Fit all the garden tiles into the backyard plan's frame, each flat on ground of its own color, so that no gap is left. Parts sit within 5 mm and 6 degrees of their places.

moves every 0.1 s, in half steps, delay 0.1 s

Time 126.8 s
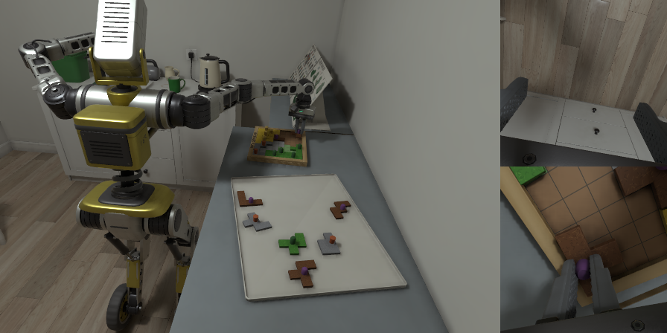C532 R562647566500600500407500538014e493591543 L350610593500600500400500509110e301566542

R500506500500486500500
R500508500
R500510500500496500500
R503512501
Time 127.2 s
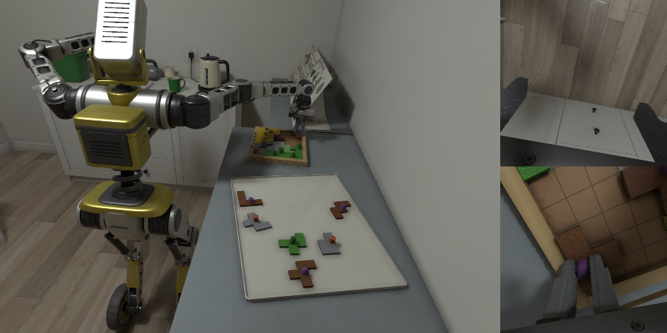C532 R562648566500600500405500532014e493592543 L350610593500600500400500509110e301566542

R503512501
R503508501
hold
hold
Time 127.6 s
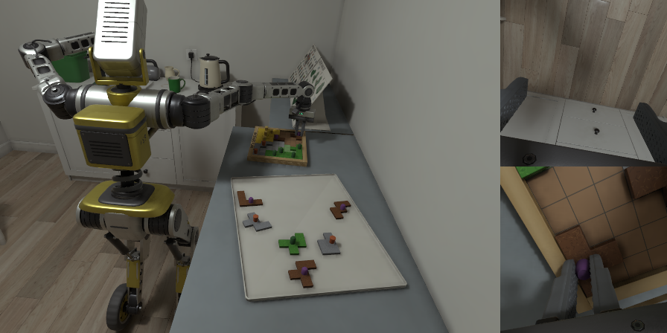C532 R562650566500600500405500531014e494593543 L350610593500600500400500509110e301566542

R500502500500500500510
R500502500500500500508
hold
hold
